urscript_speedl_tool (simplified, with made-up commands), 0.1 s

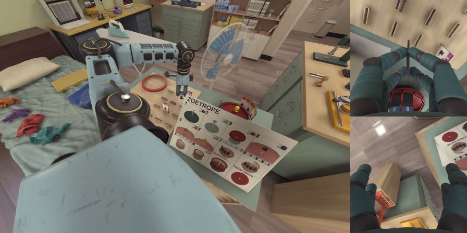R 424 268 -67, 0 100 0, -52 0 85, 112, tips 19 -66 131, 19 66 131, -19 66 131, -19 -66 131. L 37 454 489, -1 100 -1, 14 1 99, 0, tips 18 6 131, 19 -8 131, -19 -7 131, -19 7 130. Base. Head 59 54. Camera 623, 0 81 59, 100 0 0

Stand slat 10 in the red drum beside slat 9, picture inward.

right: speedl(in_tool([0.000, 0.000, 0.000, 0.00, 0.00, 0.00]), a=5)
right: rq_move(0)
right: set_thumb([0.000, 0.000, 0.000])
right: set_index([0.000, 0.000, 0.000])
right: set_middle([0.000, 0.000, 0.000])
right: set_ring([0.000, 0.000, 0.000])
left: speedl(in_tool([-0.197, 0.075, -0.047, 0.00, 0.02, -0.73]), a=5)
left: rq_move(255)
left: set_thumb([0.000, 0.000, 0.000])
left: set_index([0.000, 0.000, 0.000])
left: set_middle([0.000, 0.000, 0.000])
left: set_ring([0.000, 0.000, 0.000])
set_base([0.000, 0.000, 0.00])
set_head([0.00, 0.00])
